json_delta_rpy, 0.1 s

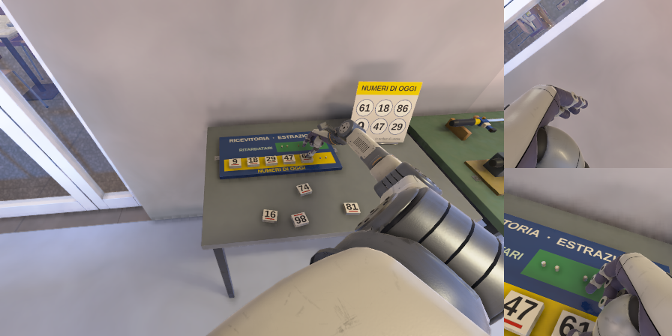R 498 -676 54, 25 37 -90, 83 -56 0, 32, tips 15 15 124, 15 79 126, 6 44 74, -10 40 65, -21 39 60. L 528 48 594, 21 -97 11, -98 -22 -4, 96, tips 15 12 123, 21 -106 124, 4 -106 125, -13 -107 122, -28 -104 102. Base. Head -40 48. Camera 110 -50 712, 52 -43 -74, -64 -77 0

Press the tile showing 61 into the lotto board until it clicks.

{"right": {"position": {"x": 1.0, "y": -0.2, "z": -5.5}}}
